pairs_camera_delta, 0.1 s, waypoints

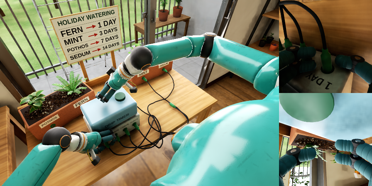R -149 -2 620, -66 46 60, -18 68 -71, 27, tips 0 -22 130, 12 22 131, -12 21 131. L -127 209 625, 44 33 84, -74 66 12, 27, tips 0 23 130, 12 -22 131, -12 -21 131. Base. Camera 616, -2 -72 -70

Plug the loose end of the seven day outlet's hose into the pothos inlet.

R: position x=+0 y=+0 z=+0 rotation rx=+0.3 ry=+0.0 rz=+0.0 grip=+1 thumb thumb_x=+0 thumb_y=+0 thumb_z=+0 index index_x=+0 index_y=+0 index_z=+0 middle middle_x=+0 middle_y=+0 middle_z=+0 | L: position x=+0 y=+0 z=+0 rotation rx=-0.2 ry=+0.0 rz=-0.2 grip=-1 thumb thumb_x=+0 thumb_y=-1 thumb_z=+0 index index_x=+0 index_y=+1 index_z=+0 middle middle_x=+0 middle_y=+0 middle_z=+0 | base forward=+0 left=+0 turn_left=+0.0
